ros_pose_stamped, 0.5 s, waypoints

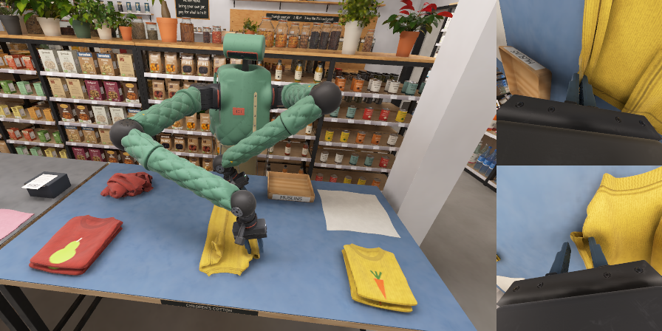R 850 -63 38, 6 25 -97, -21 -94 -26, 35. L 529 -41 30, 13 56 -82, -18 -80 -58, 4. Base. Camera 1421 -214 711, -86 16 -49, 16 99 5
right_pose: {position: {x: 0.8504, y: -0.0632, z: 0.0380}, orientation: {x: -0.985, y: 0.109, z: -0.016, w: 0.129}}
right_gripper: {position: 0.0347}
left_pose: {position: {x: 0.5295, y: -0.0414, z: 0.0296}, orientation: {x: -0.947, y: 0.106, z: -0.034, w: 0.300}}
left_gripper: {position: 0.0037}
base: {forward: 0.0000, left: 0.0000, turn_left: 0.000}

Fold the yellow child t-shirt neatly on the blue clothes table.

right_pose: {position: {x: 0.8535, y: -0.0524, z: 0.0267}, orientation: {x: -0.985, y: 0.110, z: -0.017, w: 0.130}}
left_pose: {position: {x: 0.5294, y: -0.0414, z: 0.0296}, orientation: {x: -0.946, y: 0.106, z: -0.034, w: 0.304}}
left_gripper: {position: 0.0051}
base: {forward: 0.0000, left: -0.0001, turn_left: 0.000}
